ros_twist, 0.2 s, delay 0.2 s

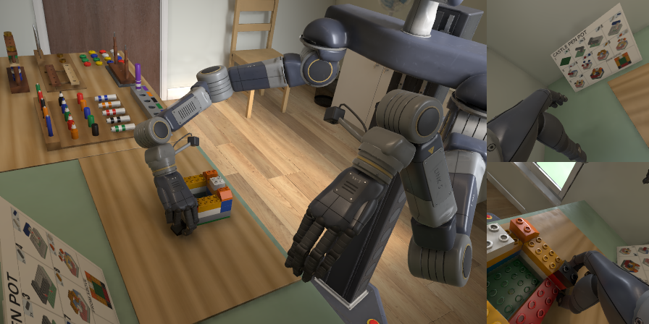R 530 -197 32, 0 0 -100, 3 100 0, 40, tips 15 19 124, 24 75 125, 7 74 125, -10 40 66, -22 39 59. L 547 187 288, 0 0 -100, -100 0 0, 96, tips 15 12 123, 21 -106 124, 4 -106 125, -13 -107 122, -28 -104 102. Base. Camera 962 393 718, -61 -57 -55, -74 66 12

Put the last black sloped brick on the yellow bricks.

right_twist: {linear: {x: -0.001, y: -0.001, z: -0.006}, angular: {x: 0.00, y: 0.00, z: 0.00}}
right_gripper: {position: 0.011}
right_thumb: {thumb_x: 0.008, thumb_y: 0.088, thumb_z: -0.027}
right_index: {index_x: -0.005, index_y: -0.043, index_z: -0.010}
right_middle: {middle_x: -0.005, middle_y: -0.040, middle_z: -0.015}
right_ring: {ring_x: 0.000, ring_y: 0.000, ring_z: -0.012}
right_little: {little_x: 0.003, little_y: 0.000, little_z: -0.007}
left_twist: {linear: {x: 0.000, y: 0.000, z: 0.000}, angular: {x: 0.00, y: 0.00, z: 0.00}}
left_gripper: {position: 0.096}
left_thumb: {thumb_x: 0.000, thumb_y: 0.000, thumb_z: 0.000}
left_index: {index_x: 0.000, index_y: 0.000, index_z: 0.000}
left_middle: {middle_x: 0.000, middle_y: 0.000, middle_z: 0.000}
left_ring: {ring_x: 0.000, ring_y: 0.000, ring_z: 0.000}
left_little: {little_x: 0.000, little_y: 0.000, little_z: 0.000}
cmd_vel: {linear: {x: 0.000, y: 0.000}, angular: {z: 0.00}}
